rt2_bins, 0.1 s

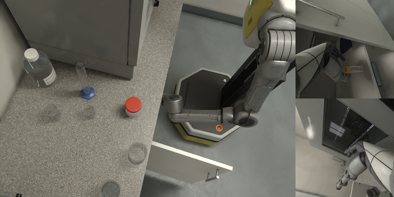R 417 37 728, -21 97 10, 97 22 -14, 104, tips 9 -10 133, 25 112 135, 7 113 135, -11 113 131. L 469 273 119, 54 21 -82, -43 90 -4, 31, tips 13 -18 134, 16 -83 136, 7 -47 80, -11 -44 71. Camera 459 842 1455, 0 -39 -92, -97 -22 10

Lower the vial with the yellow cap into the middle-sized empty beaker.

0 128 128 128 128 128 128 0 128 128 128 128 128 128 128 128 128 128 128 128 129 127 127 128 128 128 179 128 128 128 128 128 128 128 128 128 128 128 128
